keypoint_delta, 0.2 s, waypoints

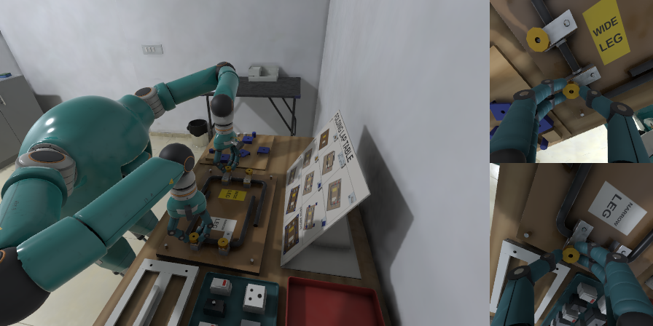R -152 501 424, 0 100 0, 94 0 33, 17, tips 0 -21 145, 12 13 146, -12 15 146. L -81 500 735, 0 100 0, -72 0 -69, 17, tips 0 19 145, 12 -15 147, -12 -14 146. Base. Camera 563, -2 55 83, 100 4 0

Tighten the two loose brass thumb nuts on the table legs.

R499499498514500517488500485t500507498i500493497m500492497 L499500501506500519495500480t500490497i500508497m500506498 B500500500
